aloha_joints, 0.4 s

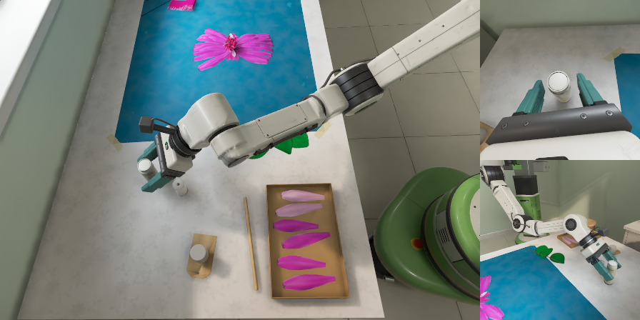R joints -53 46 -28 64 4 -56 -160, 712 694 57, 38 69 -62, 88 -48 0, 64. Torso joints 308. Camera 337 729 651, 36 -30 -88, -71 -70 -5
[-0.919, 0.799, -0.490, 1.124, 0.067, -0.983, -2.785, 0.68, 0.308]

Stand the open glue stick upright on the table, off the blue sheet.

[-0.892, 0.747, -0.489, 1.297, 0.058, -1.102, -2.795, 0.68, 0.308]
